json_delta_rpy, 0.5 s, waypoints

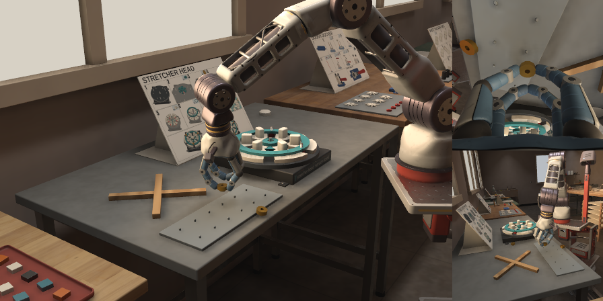R 867 217 64, -6 -23 -97, 97 -23 0, 21, tips 19 -18 146, 18 19 146, -18 6 142, -18 -5 142. Base. Camera 770 1427 584, 7 -94 -34, -100 -7 -2

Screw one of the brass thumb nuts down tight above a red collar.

{"arm": {"position": {"x": -7.3, "y": -111.0, "z": 36.4}, "rotation": {"roll": 0.1, "pitch": -0.1, "yaw": 29.9}, "grip": 0.05, "thumb": {"thumb_x": 0.0, "thumb_y": 16.7, "thumb_z": -7.1}, "index": {"index_x": 0.0, "index_y": -23.5, "index_z": -9.8}, "middle": {"middle_x": 0.0, "middle_y": -10.5, "middle_z": -4.9}, "ring": {"ring_x": 0.0, "ring_y": 10.7, "ring_z": -5.5}}, "base": {"forward": 0.1, "left": 0.1, "turn_left": 0.0}}
